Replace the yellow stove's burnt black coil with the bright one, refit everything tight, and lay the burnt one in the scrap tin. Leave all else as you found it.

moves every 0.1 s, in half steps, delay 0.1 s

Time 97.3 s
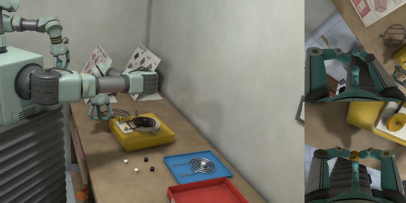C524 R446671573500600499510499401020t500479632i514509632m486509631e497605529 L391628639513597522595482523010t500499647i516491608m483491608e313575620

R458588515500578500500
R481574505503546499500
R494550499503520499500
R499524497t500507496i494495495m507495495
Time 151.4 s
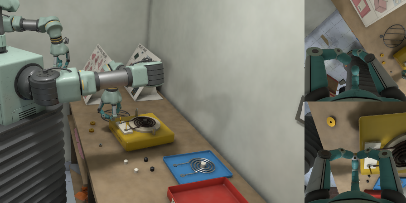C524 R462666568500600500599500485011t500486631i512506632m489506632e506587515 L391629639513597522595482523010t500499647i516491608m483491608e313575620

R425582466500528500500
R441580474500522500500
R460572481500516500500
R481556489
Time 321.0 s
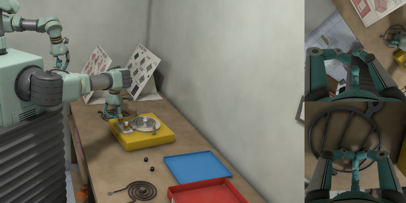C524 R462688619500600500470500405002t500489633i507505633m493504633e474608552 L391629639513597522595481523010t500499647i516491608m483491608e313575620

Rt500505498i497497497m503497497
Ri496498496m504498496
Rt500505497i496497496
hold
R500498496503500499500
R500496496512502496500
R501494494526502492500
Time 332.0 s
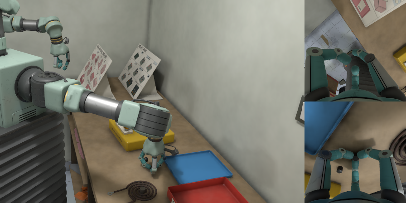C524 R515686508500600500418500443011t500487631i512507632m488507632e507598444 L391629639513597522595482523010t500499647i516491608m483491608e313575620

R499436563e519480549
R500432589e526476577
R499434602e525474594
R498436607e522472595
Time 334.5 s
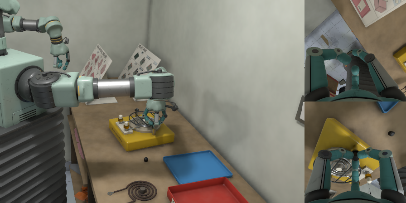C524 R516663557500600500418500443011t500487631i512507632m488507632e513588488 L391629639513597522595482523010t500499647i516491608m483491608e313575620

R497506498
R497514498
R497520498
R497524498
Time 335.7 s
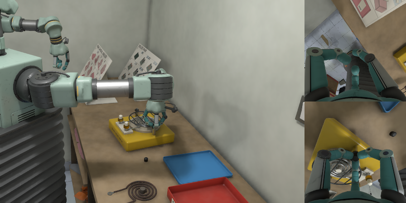C524 R516665557500600500418500443012t500487630i513507630m489507630e513589488 L391629639513597522595482524010t500499647i516491608m483491608e313575620

R497490498
R497490498
hold
hold
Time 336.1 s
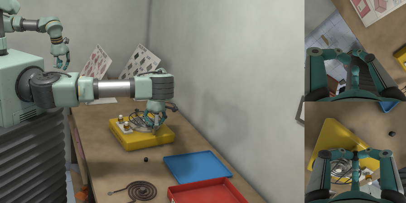C524 R516665557500600500418500443011t500487631i513507631m489507631e513589488 L391629639513597522595482523010t500499647i516491608m483491608e313575620

hold
Rt500513491i482490485m518490485
R497490498t500504497i493496496m507496496
Rt500499500i501500500m499500500
R497488498t500498500i502501500m498501500
R498488499t500497499i503502499m497502499
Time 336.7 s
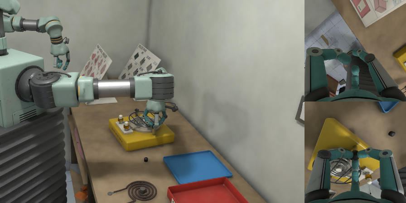C524 R516664557500600500418500443015t500484632i514507632m487507633e513588488 L391628639513597522595482523010t500499647i516491608m483491608e313575620

R498484499t500496499i503502499m497502499
R498470499t500495500i504503500m496503500
R496456495i503502501m496502501 L498498499
R492464479t500498501
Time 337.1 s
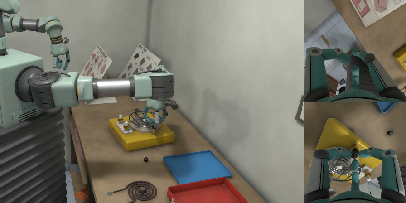C524 R515659557500600500418500443024t500480632i518510632m483510632e513586487 L391628639513597522595482523010t500499647i516491608m483491608e313575620

R489488456
R485522428
R480544410
R477558399
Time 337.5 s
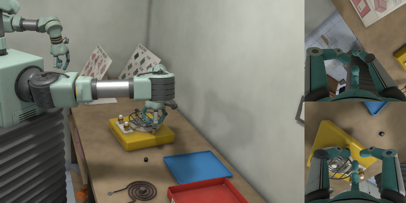C524 R513661546500600500418500443025t500479632i518510632m482510632e513588476 L391628639513597522595482523010t500499647i516491608m483491608e313575620

R476560397
R477562399
R479564408e487524429
R484562434
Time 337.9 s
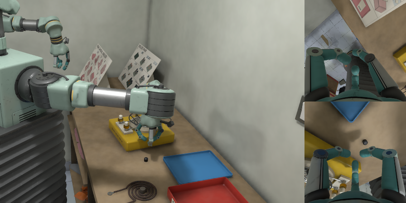C524 R509673527500600500418500443025t500479632i518510632m482510632e512594460 L391628639513597522595482523010t500499647i516491608m483491608e313575620

R489554460
R493536484
hold
hold
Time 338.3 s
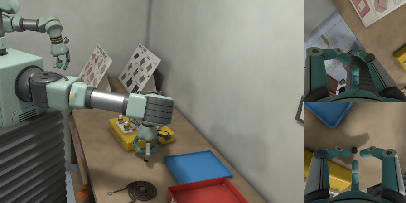C524 R508681522500600500418500443025t500479632i518510632m482510632e511596457 L391628639513597522595482523010t500499647i516491608m483491608e313575620

hold
hold
R498514499
R499530502
R497536501
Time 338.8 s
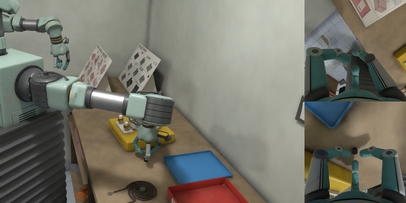C524 R508684523500600500418500443025t500479632i518510632m482510632e512597458 L391628639513597522595482523010t500499647i516491608m483491608e313575620

R497528501
R498516499
R498506499
hold
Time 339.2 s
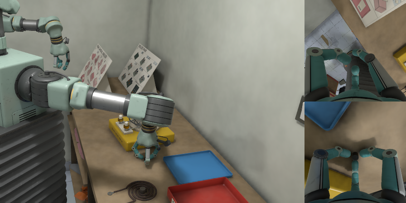C524 R508688523500600500418500443025t500479632i518510632m482510632e512598459 L391628639513597522595482523010t500499647i516491608m483491608e313575620

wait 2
Rt500506500i496498500m504498500
hold
Ri496498500m504498500
Rt500504500i496498500m504498500
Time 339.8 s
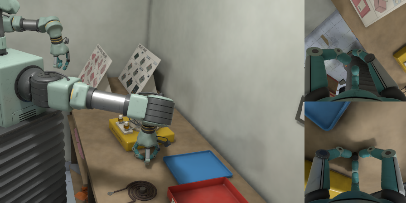C524 R508688523500600500418500443019t500483632i516509632m484509633e512598459 L391628639513597522595482523010t500499647i516491608m483491608e313575620

Rt500503500i496498500m504498500
Rt500501500i498499500m502499500
Rt500505496i491495493m509495493
Rt500512490i482490484m518490484
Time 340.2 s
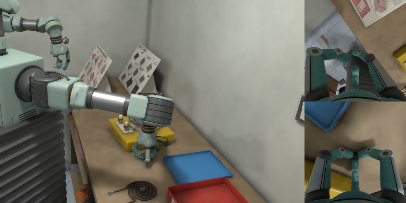C524 R508688523500600500418500443014t500486633i514507633m487508633e512598459 L391628639513597522595482523010t500499647i516491608m483491608e313575620

Rt500517486i477487477m523487477
Ri478488480m522487479
R498484499
R497462501
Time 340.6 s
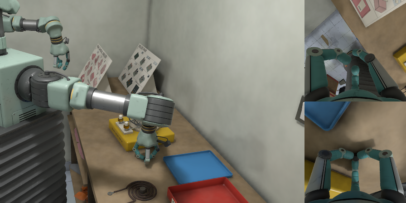C524 R508688523500600500418500443011t500487631i512507631m487507631e512598459 L391628639513597522595482523010t500499647i516491608m483491608e313575620

R497432510
R493408524
R489398545
R484402565e509460559
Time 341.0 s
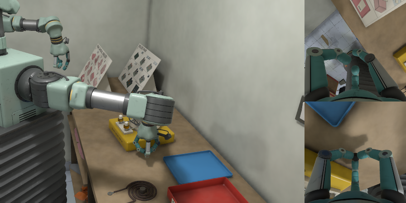C524 R508676525500600500418500443011t500487631i512507631m487507632e512594459 L391628639513597522595482523010t500499647i516491608m483491608e313575620

R481418585
R478434599
R475452607
R475464611
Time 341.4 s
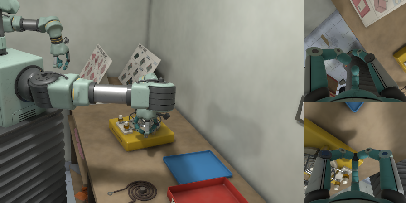C524 R504662541500600500418500443011t500487631i512507631m487507632e513587476 L391629639513597522595482523010t500499647i516491608m483491608e313575620

R474474613
R474482615
R473486617
R473488617
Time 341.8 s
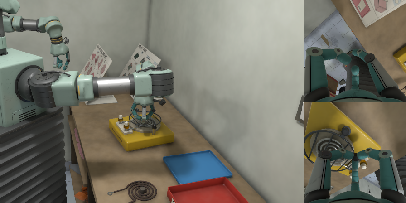C524 R500657563500600499418500443011t500487631i512507631m487507632e511585497 L391628639513597522595482523010t500499647i516491608m483491608e313575620

R474488615
R474488615
R475490614
R474498608
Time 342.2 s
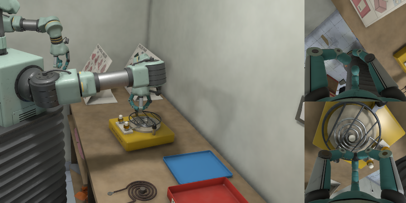C524 R496656585500600499418499443011t500487631i512507631m487507632e503585518 L391629639513597522595482523010t500499647i516491608m483491608e313575620

R480512586
R487528553
R495530520
R501518503
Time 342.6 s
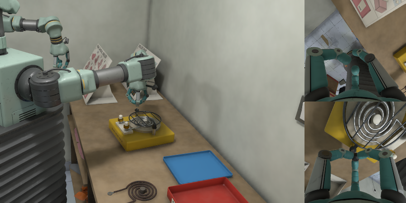C524 R493659600500600499418499443011t500487631i512507631m487507632e497588530 L391629639513597522595482523010t500499647i516491608m483491608e313575620

R501504498t500515488m523488478
hold
hold
hold
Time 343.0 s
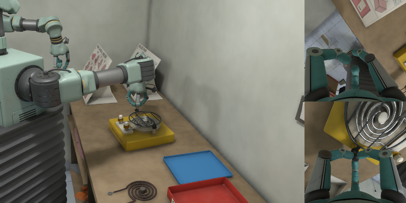C524 R493661600500600500418500443011t500487631i512507631m487507631e497589530 L391628639513597522595482523010t500499647i516491608m483491608e313575620

R501500498
R503502499
hold
R499502497
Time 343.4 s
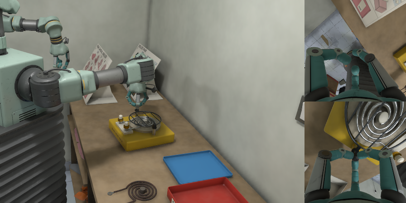C524 R493661600500600500418500443011t500487631i512507631m487507631e497589531 L391629639513597522595482523010t500499647i516491608m483491608e313575620

R499504497
R499506497
R499506497
R499506497
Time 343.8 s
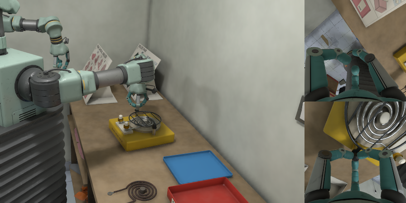C524 R493662600500600500418500443011t500487631i512507631m487507631e497590531 L391629639513597522595482523010t500499647i516491608m483491608e313575620

hold
Ri479487480
hold
hold
hold
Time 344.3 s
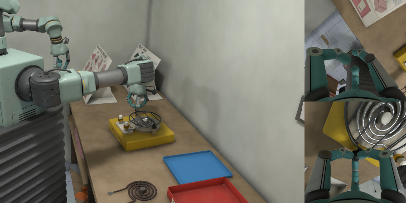C524 R493663600500600500418500443011t500487631i512507631m487507631e497590531 L391629639513597522595482523010t500499647i516491608m483491608e313575620

hold
R498498496
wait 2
R499506495
R499514495
R499522495
R499524495
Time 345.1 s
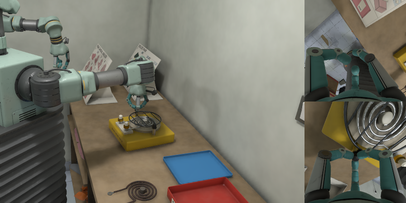C524 R493664600500600500418500443011t500487631i512507631m487507631e497591530 L391628639513597522595481523010t500499647i516491608m483491608e313575620

R499532495
R499536495m523488480
R499538495
R500536496
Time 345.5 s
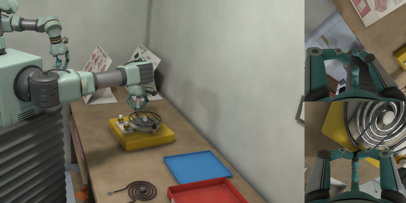C524 R493665600500600501418501443012t500486630i512506630m487507630e497592531 L390628639513597522595481523010t500499647i516491608m483491608e313575620

R500524496
R499510495
R499500495
R499492495
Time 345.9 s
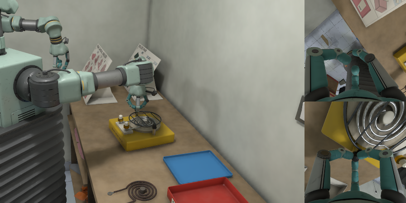C524 R493665600500600500418500443012t500486630i512506630m487506630e496592531 L391629639513597522595482523010t500499647i516491608m483491608e313575620

R499490495
hold
hold
hold
